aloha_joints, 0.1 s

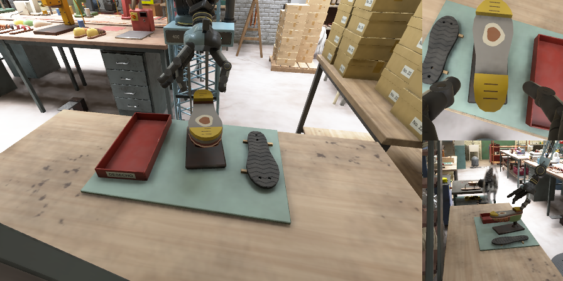R joints -5 23 10 129 -136 12 -133, 700 139 198, 59 6 -80, 16 -99 4, 95, tips 0 -61 176, 30 118 163, 0 57 178, -30 118 162. Torso joints 574. Camera 1298 213 458, -78 -6 -62, -9 100 1
[-0.094, 0.409, 0.179, 2.250, -2.365, 0.212, -2.326, 0.62, 0.000, -0.061, 0.176, 0.030, 0.118, 0.163, 0.000, 0.057, 0.178, -0.030, 0.118, 0.162, 0.574]

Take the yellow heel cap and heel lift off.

[-0.093, 0.408, 0.181, 2.250, -2.366, 0.213, -2.323, 0.62, 0.000, -0.060, 0.176, 0.030, 0.121, 0.160, 0.000, 0.058, 0.178, -0.030, 0.124, 0.156, 0.574]
